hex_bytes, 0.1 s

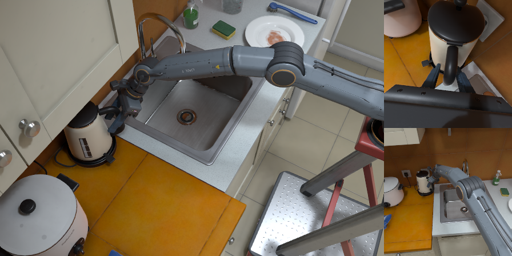R -283 1160 803, -55 82 -17, -30 0 95, 48. Camera 2189, 1 83 56, 100 -1 0

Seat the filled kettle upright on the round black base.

798800727800800800A0A
